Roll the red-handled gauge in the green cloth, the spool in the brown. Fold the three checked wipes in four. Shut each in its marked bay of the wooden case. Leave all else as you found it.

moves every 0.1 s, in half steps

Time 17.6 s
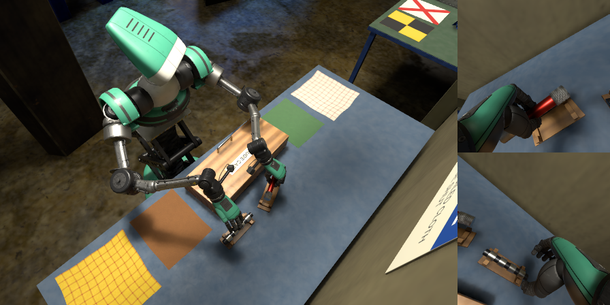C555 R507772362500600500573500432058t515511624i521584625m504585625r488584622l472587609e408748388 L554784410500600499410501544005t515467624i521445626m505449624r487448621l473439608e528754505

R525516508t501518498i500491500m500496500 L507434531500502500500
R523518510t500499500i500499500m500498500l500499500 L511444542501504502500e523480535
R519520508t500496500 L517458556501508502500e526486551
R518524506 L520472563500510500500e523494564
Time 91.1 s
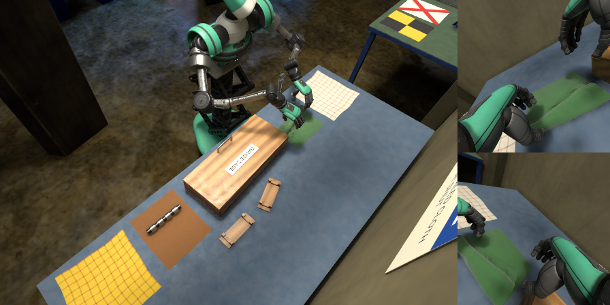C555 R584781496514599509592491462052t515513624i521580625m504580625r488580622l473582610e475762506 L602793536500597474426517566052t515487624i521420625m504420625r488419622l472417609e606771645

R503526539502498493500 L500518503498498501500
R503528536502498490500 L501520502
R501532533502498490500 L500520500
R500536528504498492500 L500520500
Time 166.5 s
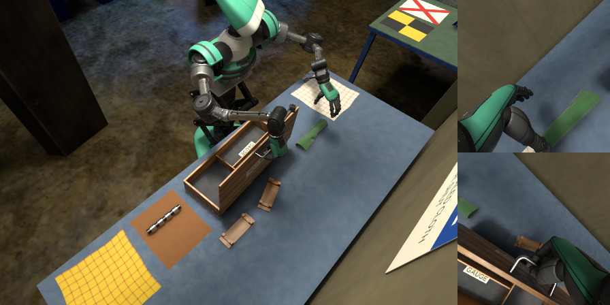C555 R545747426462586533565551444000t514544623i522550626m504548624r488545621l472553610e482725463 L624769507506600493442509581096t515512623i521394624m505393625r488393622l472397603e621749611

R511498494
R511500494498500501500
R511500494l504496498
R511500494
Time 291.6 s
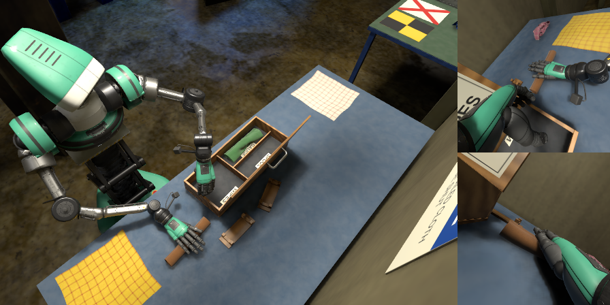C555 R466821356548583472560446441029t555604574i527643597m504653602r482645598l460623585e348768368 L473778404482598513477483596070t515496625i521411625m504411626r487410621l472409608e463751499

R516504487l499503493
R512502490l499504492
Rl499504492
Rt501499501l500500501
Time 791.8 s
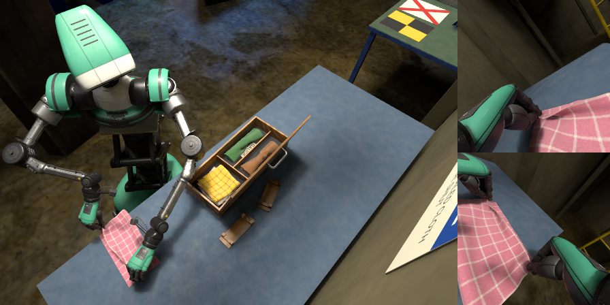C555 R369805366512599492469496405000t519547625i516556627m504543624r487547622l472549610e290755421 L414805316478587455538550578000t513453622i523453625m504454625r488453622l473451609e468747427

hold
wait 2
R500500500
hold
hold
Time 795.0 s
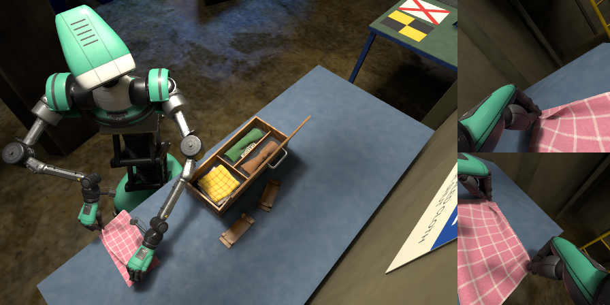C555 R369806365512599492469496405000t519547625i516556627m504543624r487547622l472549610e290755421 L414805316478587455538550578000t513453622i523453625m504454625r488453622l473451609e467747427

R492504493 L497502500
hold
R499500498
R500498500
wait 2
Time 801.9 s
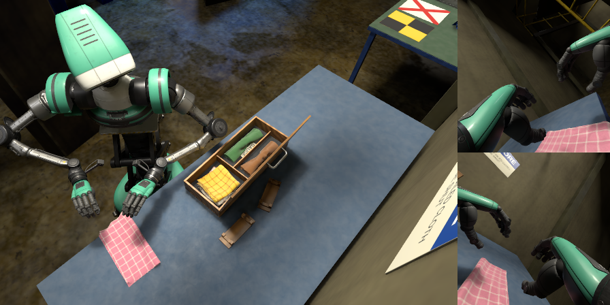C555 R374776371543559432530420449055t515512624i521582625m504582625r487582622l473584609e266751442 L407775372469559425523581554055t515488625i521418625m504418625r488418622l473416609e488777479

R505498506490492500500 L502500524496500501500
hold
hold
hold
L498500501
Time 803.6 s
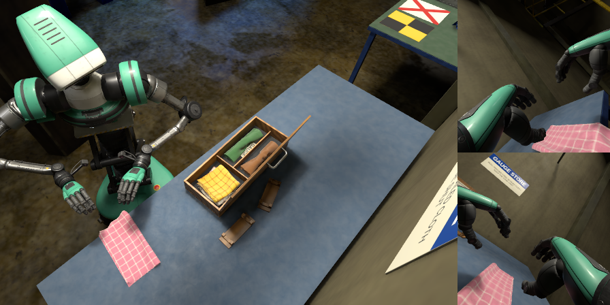C555 R367775374559558443542418461055t515512624i521582625m504582625r487582622l473584609e247751420 L399775384487557419510582556055t515488625i521418625m504418625r488418622l473416609e455778506

B490443554
B490442555
B490441555
B490441555
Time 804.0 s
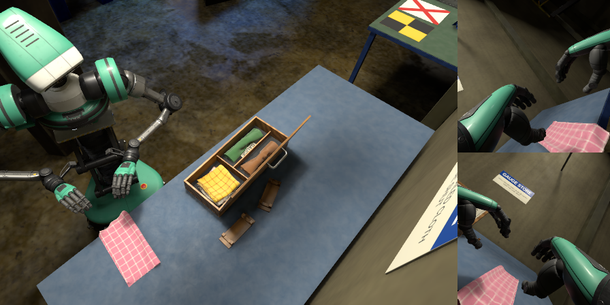C555 R362775374567558453547418468055t515512624i521582625m504582625r487582622l473584609e237751402 L392775390499557418501582557055t515488625i521418625m504418625r488418622l473416609e429778519

B490443553
B491445551
B491448548
R503500500500498500500 B491452545
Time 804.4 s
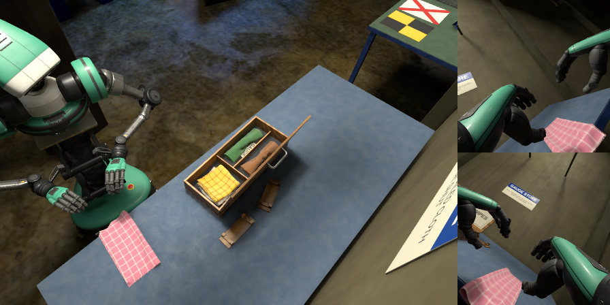C555 R358776374573558464552418475055t515512624i521582625m504582625r487582622l473584609e229751383 L384775394511557419492582557055t515488625i521418625m504418625r488418622l473416609e402778527

B492457541
B493461536
B494467531
B495473525
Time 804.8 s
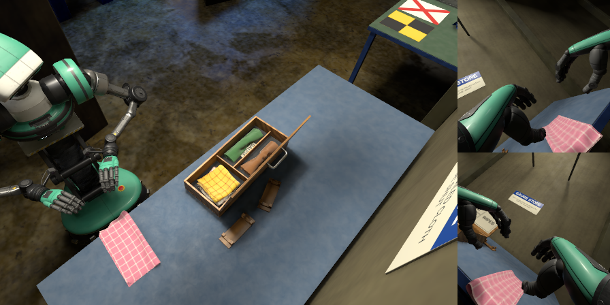C555 R354775374577557472554418480055t515512624i521582625m504582625r487582622l473584609e225751369 L379775396519557420487582556055t515488625i521418625m504418625r488418622l473416609e382778531

B496480520
L504500502 B497486513
B498493507
hold
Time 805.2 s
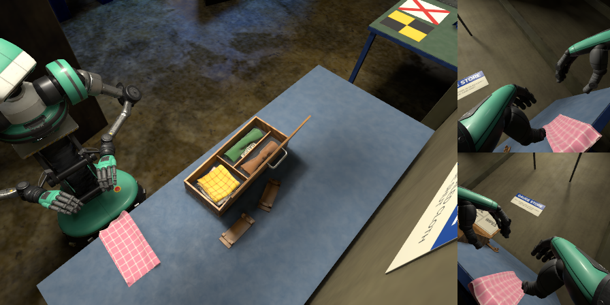C555 R353775374578557474555418482055t515512624i521582625m504582625r487582622l473584609e224751363 L377775396522557421485582555055t515488625i521418625m504418625r488418622l473416609e375778531

hold
hold
hold
hold
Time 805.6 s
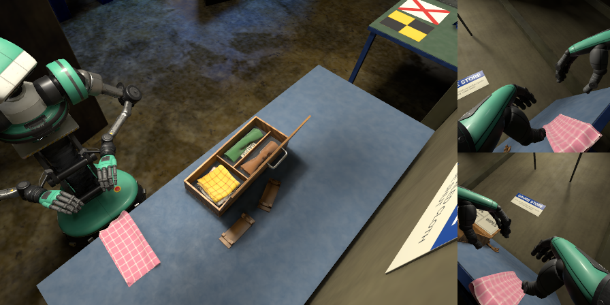C555 R354775374578557474555418482055t515512624i521582625m504582625r487582622l473584609e224751363 L378775397522557421485582555055t515488625i521418625m504418625r488418622l473416609e374778532

R500506500 L497506500
R501516502499500498500 L497516500497500500500
R505532503499500496500 L497530497496498498500
R507544502498500494500 L496544495493498498500
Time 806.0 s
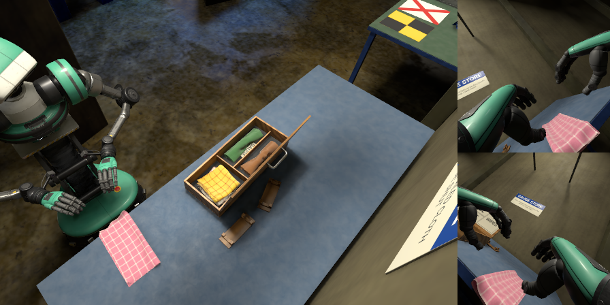C555 R354780374579556474553417483055t515512624i521582625m504582625r487582622l473584609e225753364 L377780396523556420485583554055t515488625i521418625m504418625r488418622l473416609e371781532

R510560502498502491500 L494560492492498499500
R511570501497502490500 L495572491490498498500
R514576501497502490500e531544513 L498574488489496496500
R514574499496502488500e534540514 L500576487489496496500
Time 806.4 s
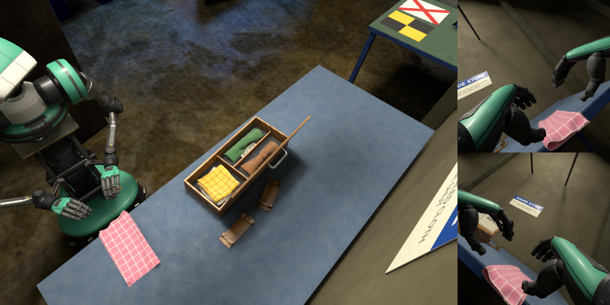C555 R357794374582550472547413484055t515512624i521582625m504582625r487582622l473584609e230762367 L377793394525549417486587547055t515488625i521418625m504418625r488418622l473416609e346795528

R517572496496502488500e538542515 L503576485490496498500e321540418
R518574493496502488500e541544519 L503576482489496499500e367518412
R521568491497500490500 L508566478489496499500e426506424
R524560488497500493500 L512556477490498498500e471502441
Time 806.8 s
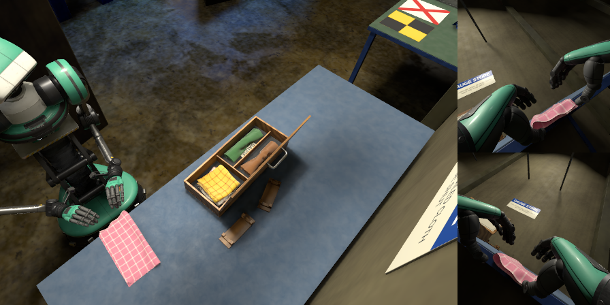C555 R361808372586542470539409486055t515512624i521582625m504582625r487582622l473584609e238770370 L379808390528542414487591540055t515488625i521418625m504418625r488418622l473416609e318801511

R526546481 L518542475e507502458
R524534476 L523530474e526504469
R520520476 L521520478e529502482
R513514484 L514512486e522502490
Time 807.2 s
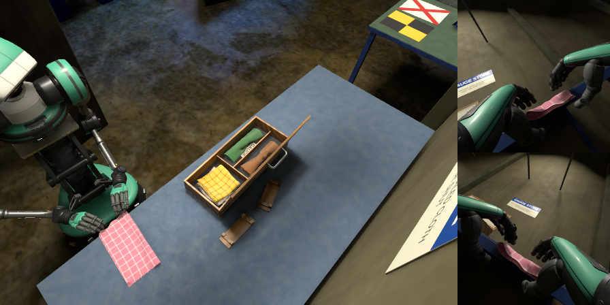C555 R366815368586541469539409487055t515512624i521582625m504582625r487582622l473584609e245774372 L383814385529541413487591539055t515488625i521418625m504418625r488418622l473416609e321801504

R507506492 L507504492e513500497
Le504500499
L500500500
hold
R500500500502500499500
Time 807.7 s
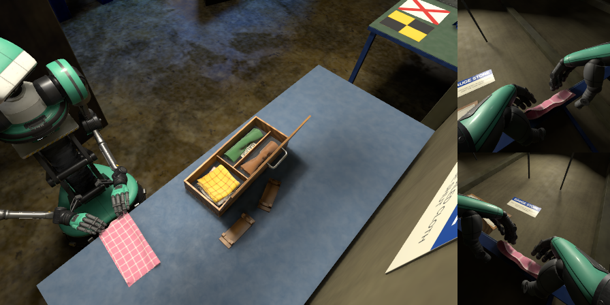C555 R366816368586541469539409487055t515512624i521582625m504582625r487582622l473584609e246774372 L384814385529541413487591539055t515488625i521418625m504418625r488418622l473416609e323801503

hold
hold
R502498499 Le505500503
R503498497 L502500499
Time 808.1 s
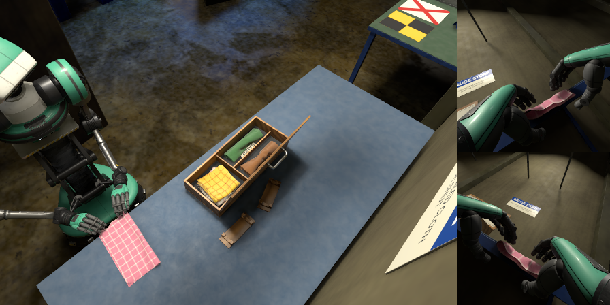C555 R366815367586541470538409486055t515512624i521582625m504582625r487582622l473584609e246774372 L384814385529541413487591539055t515488625i521418625m504418625r488418622l473416609e323801504

R503498495 L505500496e514502501
R507500492 L507498492e516502500
R510498490 L508496491e513500497
R510496490 L510494490e509500492
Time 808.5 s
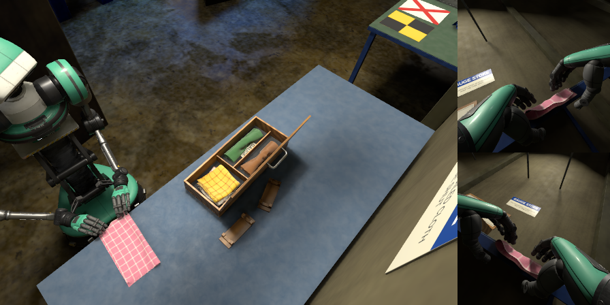C555 R368815366586541470538409486055t515512624i521582625m504582625r487582622l473584609e247774372 L385814383529541413487591539055t515488625i521418625m504418625r488418622l473416609e326801503

R508496488 L510494490e509500492
R510496487 L508492491e509500492
R513492487 L510490490e509498492
R511492488 L508490491e511500494
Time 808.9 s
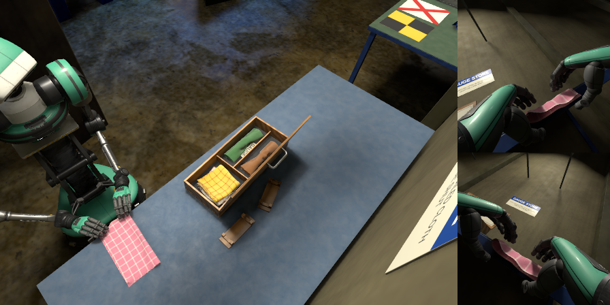C555 R370814363586541470538409486055t515512624i521582625m504582625r487582622l473584609e249774372 L387813381529541413487591539055t515488625i521418625m504418625r488418622l473416609e328801502

R509488492 L505486493e509500498
R503486495 L505484496e507500502
R502482499 L502482499e505500503
R500486500 L500484500e505500506
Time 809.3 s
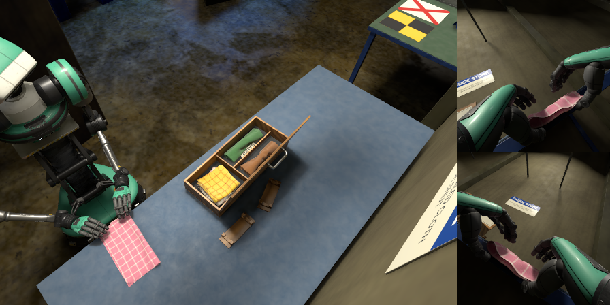C555 R371811362586541470538409486055t515512624i521582625m504582625r487582622l473584609e249773371 L388810380529541413487591539055t515488625i521418625m504418625r488418622l473416609e330801502

R500486500 L500486500e504500505
R500490500 L500488500e503500503
R500492500 L500492500e503500503
R500494500 Le501500502
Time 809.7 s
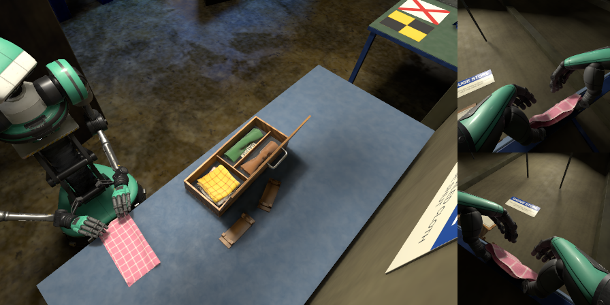C555 R371810362586541470538409486055t515512624i521582625m504582625r487582622l473584609e248772370 L388808380529541413487591539055t515488625i521418625m504418625r488418622l473416609e330801502

hold
L500498500
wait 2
R498500501t500504500i500496500m500496500r500496500l500495500 L500500503t500494500i500504500m500504500r500504500l500503500
R496500501t500505500i500495500m500495500r500495500l500494500 L500502503t500493500i500505500m500505500r500505500l500504500
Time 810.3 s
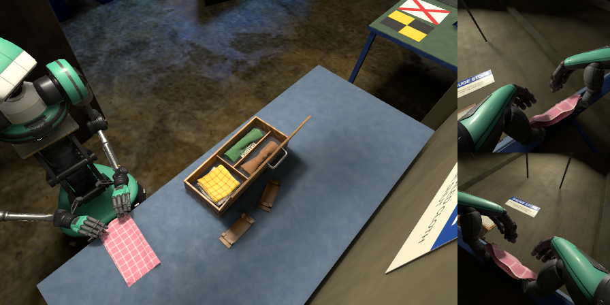C555 R371810362586541470538409486052t515513624i521580625m504580625r487580622l473582609e248772370 L388808380529541413487591539051t515486625i521420625m504420625r488420622l473417609e330801503

R496500501t500505500i500495500m500495500r500495500l500494500 Li500505500m500505500r500505500l500504500
R497500503t500504500i500495500m500495500r500495500l500494500 L498502501t500495500i500505500m500505500r500505500l500504500
Rt500504500i500495500m500495500r500495500l500494500 Lt500496500i500505500m500505500r500505500l500504500
R497500503t500504500i500495500m500495500r500495500l500494500 L500500503t500496500i500505500m500505500r500505500l500504500
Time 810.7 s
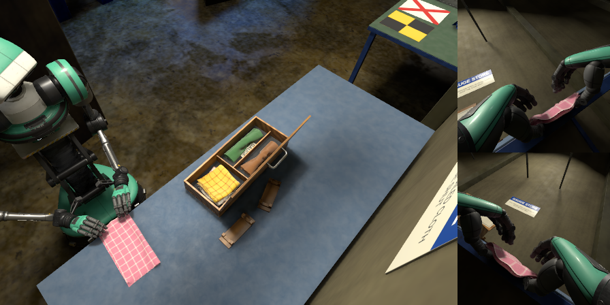C555 R370810363586541470538409486040t515518624i521574625m504574625r487574622l473574609e247772370 L388808381529541413487591539039t515480625i521426625m504426625r488426622l473423609e330801503

R497500503t500504500i500495500m500495500r500495500l500495500 L500500503t500496500i500505500m500505500r500506500l500504500
R497502503t500504500i500496500m500495500r500495500l500495500 Lt500496500i500505500m500505500r500506500l500504500
Rt500504500i500496500m500495500r500495500l500495500 L497500503t500495500i500505500m500505500r500506500l500504500
R497500503t500504500i500496500m500495500r500495500l500495500 Lt500495500i500505500m500505500r500506500l500504500
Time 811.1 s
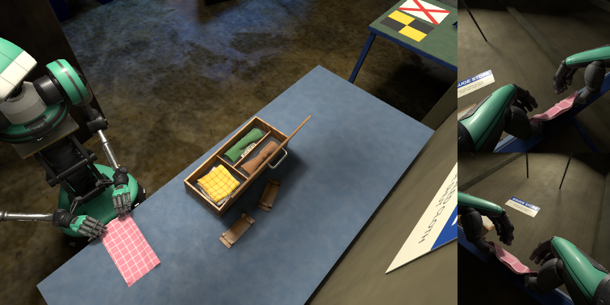C555 R370810363586541470538409486030t515523624i521569625m504568625r487568622l472568609e247772370 L387808381529541413487591539028t515475625i521432625m504432625r488433622l473427609e330801503

R497500503t500505500i500496500m500495500r500495500l500495500 L498502501t500495500i500505500m500505500r500506500l500504500
R497500503t500505500i500496500m500495500r500495500l500495500 L500502503t500495500i500505500m500505500r500506500l500505500
Rt500505500i500496500m500495500r500495500l500495500 Lt500495500i500505500m500505500r500506500l500505500
R497502503t500505500i500495500m500495500r500495500l500495500 L500500503t500495500i500505500m500505500r500506500l500505500
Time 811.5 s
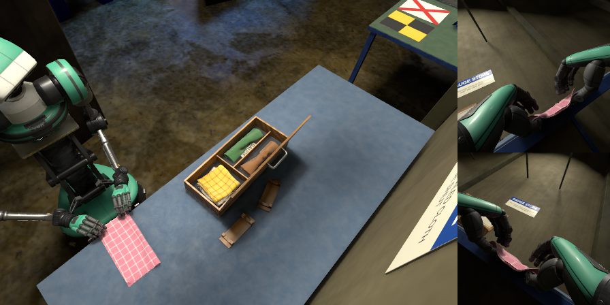C555 R369810363586541470538409486019t515528624i521564625m504562625r487561622l472562609e247772370 L387808381529541413487591539016t515469625i521438626m504438625r488440622l473433609e330801503

R497504503t500505500i500495500m500495500r500495500l500495500 L498504501t500495500i500505500m500505500r500506500l500505500
R497506503t500505500i500495500m500495500r500494500l500495500 L498506504t500495500i500506500m500505500r500506500l500505500
R498506501t500505500i500495500m500495500r500494500l500495500 L498506504t500495500i500506500m500505500r500506500l500505500
R498506501t500505500i500495500m500495500r500494500l500495500 L500504503t500494500i500506500m500505500r500506499l500506500
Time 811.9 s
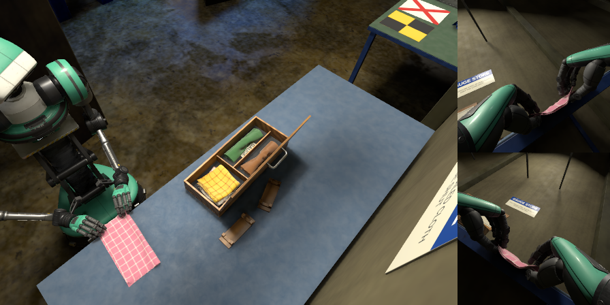C555 R369811364586541470538409486007t515534625i521558625m504555625r487555622l472555609e246772371 L387810382529541413487591539004t515463625i521445626m504444625r488448622l473439609e329801504

R498504501t500505500i500495500m500495500r500494500l500495500 L498502501t500494500i500506500m500505500r500506499l500505500
Rt500505500i500495500m500495500r500494500l500495500 Lt500494500i500506499m500505500l500506500
Rt500505500i500495500m500494500r500495500l501496500 Lt500492499i500508498m500506499r500503500l500506500
Rt500506499i500494499m500493499 L500500500t500495499m500507499l500506500
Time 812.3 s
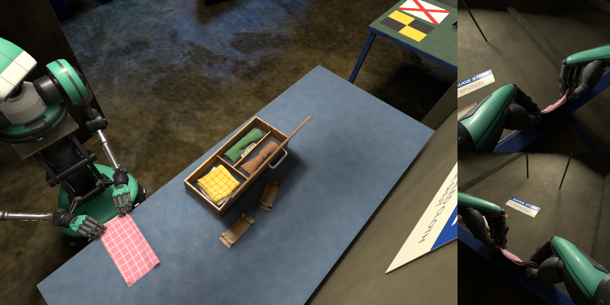C555 R369811364586540470538409486001t515537625i521553626m504552627r487549623l472550609e247772371 L387810382529541413487591539001t515463626i521447627m504447627r487451622l473446610e329801504

Rt500508500i500493499 Lt500490497m500504498l500506500
Rt500508498i500496499m500496498r501498499 Lt501481494i499511496m501506497
Rt501517494i499492497m501493496 Lt502473490i498514494m501507495
Rt502525490i498487495m501489495 Lt502472489i498515494m501508495
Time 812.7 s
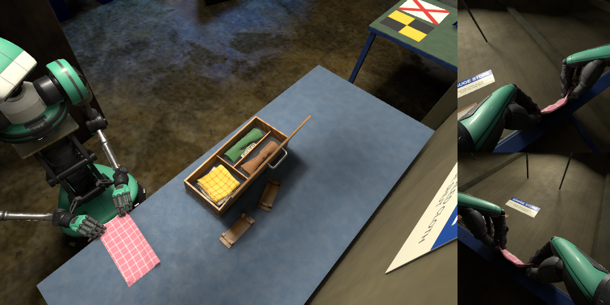C555 R369811364586540469538408486000t515536626i521550626m503552627r487549622l473549609e247772371 L387810382529541413488591539000t516462626i521447626m504447627r487452622l473451610e329801504

Rt502528489i498487495
hold
Lm500509496
R499504498
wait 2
R499498498 L502496499
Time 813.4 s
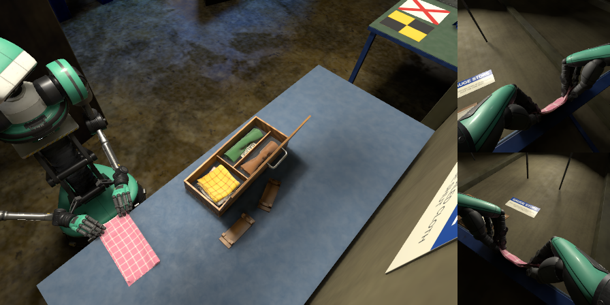C555 R369811364586540469538408487000t514537626i520551626m502551627r487548622l473549609e246772371 L387810382529541413488591539000t516461626i522447626m503447627r487452622l473451610e329801504

R499490498500500503500 L502490499
R500476500501500504500 L500478497503498500500
R498462501502500506500 L499464498504498502500
R498442501502500506500 L500446500507500502500
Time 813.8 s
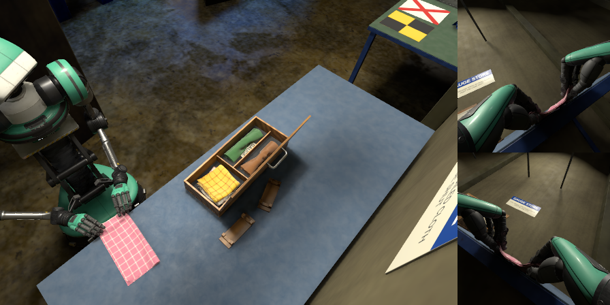C555 R368807364585543470540410486000t514538626i520551626m502548627r488547622l473549609e244770369 L387806382529542414486591540000t516460625i522447626m503449626r487453622l473451610e331801505

R498430501503500507500 L502434499507502502500
R500420500505500509500 L502422499510500502500
R500416500503502510500e480458478 L500416500511500504500
R498412501503502510500 L500410500511500504500
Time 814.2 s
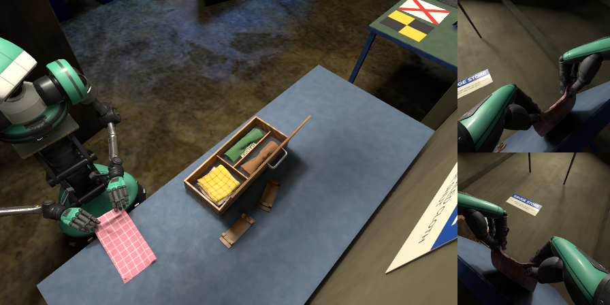C555 R368792364582549470546413483000t514538626i520551626m502548626r488547622l473549609e239764366 L387791382528549417485587546000t516460625i522447626m503449626r487453622l473451610e349798513

R500410503504500512500 L500410500511502504500
R500410503504500512500 L500410500513502503500
R500410503504500512500e495444478 L498410501513500503500
R500412503504500512500e498440478 L498410501511500504500
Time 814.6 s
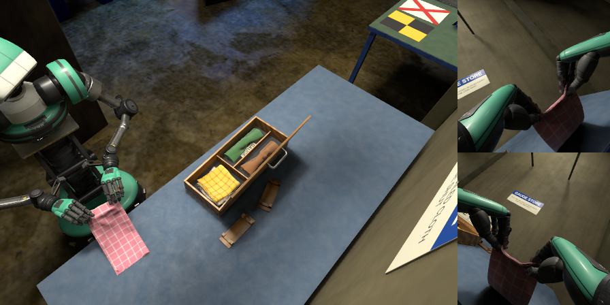C555 R368774364578556472553417481000t514538626i520551626m502548626r488547622l473549609e237754361 L386773382526556421482583553000t515460625i522447626m503450626r487453622l473451610e373785515

R498412501503500510500e499440480 L498410501511502504500
R498412501503500510500e500442484 L498410501510502502500
R498412504503500510500e501442486 L498410501510502502500
R498410504505500509500e504442489 L497408503510500502500
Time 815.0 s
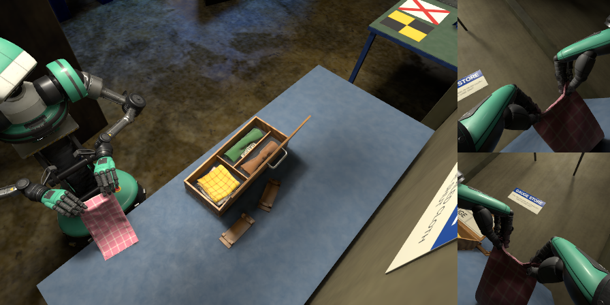C555 R368756365573562473558422479000t514538626i520551626m502548626r488547622l473549609e237742358 L386755382524562425481578559000t515460625i522447626m503450626r487453622l473451610e386772511

R497414503505500509500e504444492 L497412503510500502500
R498412504503500510500m502493496e505442493 L497408503510502502500
R497414505503500510500e507442497 L497410503510502502500
R497414505503500510500e506442498 L497412503508500504500
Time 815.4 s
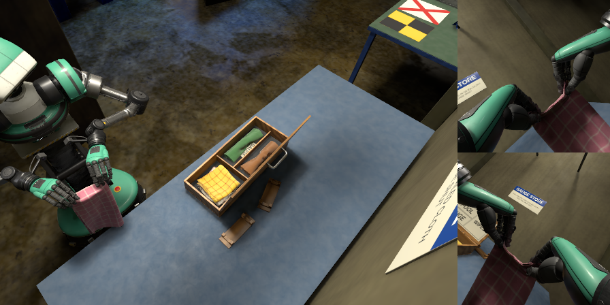C555 R367738366569568475564426477000t514538626i520551626m503548626r488547622l473549609e238730356 L386738383523568430480573565000t515460625i522447626m503450626r487453622l473451610e394761505

R497412505503500507500 L497412503508500504500
R497418505503500507500 L495416504508500504500
R498424504503500507500 L495422504507502502500
R498436504502500506500 L497438503507502502500
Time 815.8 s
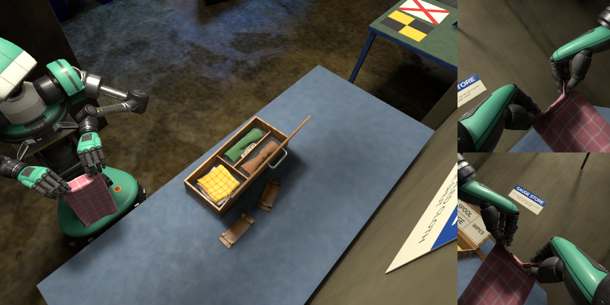C555 R367722366565572476568431475000t514538626i520551626m503548626r488547622l473549609e240720357 L385721383521572434478569569000t515460625i522447626m503450626r487453622l473451610e397751497

R498450504502502506500 L497450503506500501500
R497468503 L500466503
R498480501500500503500 L498478501
R500490500 L500492500501500502500
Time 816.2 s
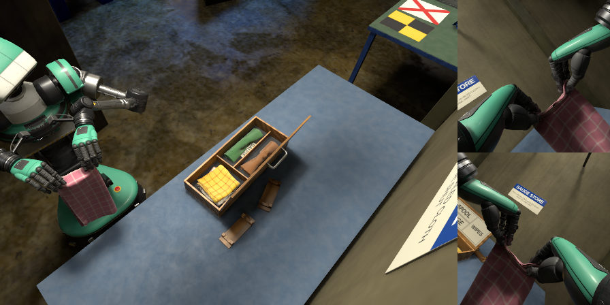C555 R366714367563574476570433474000t515538626i520551626m503548626r488547622l473549609e241716357 L384713384521574436478567571000t515460625i522447626m503450626r487453622l473451610e398746493

L500496500
R500500500
hold
hold
